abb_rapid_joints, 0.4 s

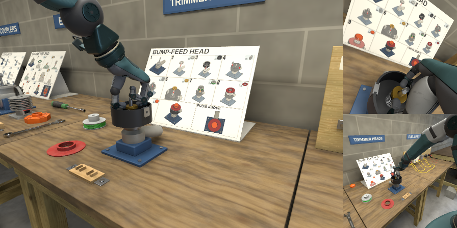R joints -13 20 111 14 15, 591 148 119, -6 15 -99, 100 2 -6, 15, tips 17 25 107, 18 66 108, 6 45 63. Torso joints 609. Base. Camera 394 -363 263, 50 82 -29, 85 -53 -2
MoveAbsJ [-13.1,20.5,111.4,13.7,15.1], vmax, fine, tool0;
g_MoveTo 15.4;
Set_thumb [17.1,25.3,107.0];
Set_index [17.5,66.5,108.2];
Set_middle [6.2,44.8,62.8];
Set_torso [609.4];
Set_base [0.0,0.0,0.0];

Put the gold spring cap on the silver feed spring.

g_MoveTo 17.2;
Set_thumb [17.1,23.3,107.0];
Set_index [17.4,68.5,108.2];
Set_middle [6.2,44.8,62.7];
